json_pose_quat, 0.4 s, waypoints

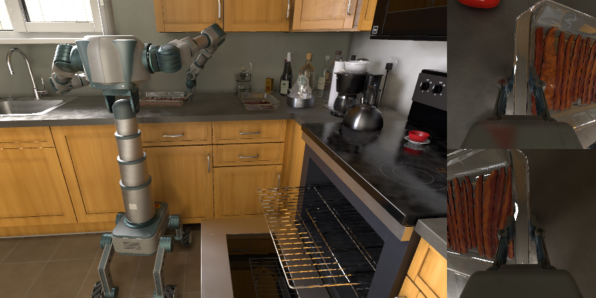R 583 -186 948, 46 27 -85, 1 -95 -30, 26. L 590 188 954, 49 -27 -83, 0 -95 31, 26. Base. Camera -1148 -556 1347, 91 7 -41, 7 -100 0
{"right": {"position": [0.583, -0.186, 0.948], "rotation": [0.147, -0.960, 0.029, -0.236], "gripper": 0.026}, "left": {"position": [0.590, 0.188, 0.954], "rotation": [0.153, 0.956, 0.038, 0.249], "gripper": 0.026}, "base": [0.000, 0.000, 0.000]}

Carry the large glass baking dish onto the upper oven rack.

{"right": {"position": [0.584, -0.187, 0.991], "rotation": [0.145, -0.960, 0.031, -0.237], "gripper": 0.000}, "left": {"position": [0.590, 0.189, 0.998], "rotation": [0.151, 0.956, 0.038, 0.249], "gripper": 0.000}}
